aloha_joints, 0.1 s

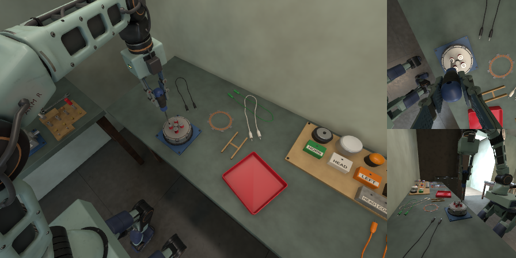R joints 12 24 39 79 -15 83 -58, 517 128 260, -1 -2 -100, 100 -10 -1, 31. Torso joints 300. Base. Camera 316 -253 689, 35 41 -84, 66 -75 -9
[0.208, 0.414, 0.674, 1.380, -0.270, 1.451, -1.013, 0.22, 0.300, 0.000, 0.000, 0.000]

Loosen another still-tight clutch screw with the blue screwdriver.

[0.139, 0.400, 0.569, 1.370, -0.218, 1.453, -0.535, 0.01, 0.300, 0.000, 0.000, 0.000]
